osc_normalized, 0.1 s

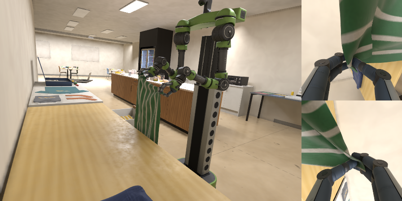R 545 -158 1227, 97 0 -24, 24 0 97, 0, tips 0 3 139, 12 8 146, -12 6 146. L 546 152 1137, 94 0 -34, -34 0 -94, 0, tips 0 7 142, 12 -7 144, -12 -9 145. Base. Camera 1208 1041 1309, -54 -82 -21, -84 53 7

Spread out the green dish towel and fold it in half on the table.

[0.000, 0.000, 0.000, 0.000, 0.000, 0.000, 1.00, 0.000, 0.000, 0.000, 0.000, 0.000, 0.000, 0.000, 0.000, 0.000, 0.000, 0.000, 0.000, 0.000, 0.000, 0.000, 1.00, 0.000, 0.000, 0.000, 0.000, 0.000, 0.000, 0.000, 0.000, 0.000, 0.000, 0.000, 0.000]
